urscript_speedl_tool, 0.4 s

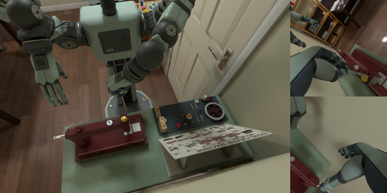R -248 371 261, 0 100 0, 24 0 -97, 81, tips 13 -10 103, 18 89 104, 3 90 105, -11 90 102. L -85 435 288, 1 100 -1, 100 0 6, 3, tips 13 -31 104, 20 -46 105, 5 -47 105, -8 -36 47. Base. Camera 849, 0 85 53, 100 0 0

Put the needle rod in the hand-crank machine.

speedl(in_tool([-0.001, 0.000, 0.000, 0.00, 0.00, 0.00]), a=5) # right
rq_move(0) # right
set_thumb([0.000, 0.000, 0.000]) # right
set_index([0.000, 0.000, 0.000]) # right
set_middle([0.000, 0.000, 0.000]) # right
set_ring([0.000, 0.000, 0.000]) # right
speedl(in_tool([-0.007, -0.031, -0.002, 0.00, 0.00, 0.00]), a=5) # left
rq_move(255) # left
set_thumb([0.000, 0.000, 0.000]) # left
set_index([0.000, 0.000, 0.000]) # left
set_middle([0.000, 0.000, 0.000]) # left
set_ring([0.000, 0.000, 0.000]) # left
set_base([0.000, 0.000, 0.000])
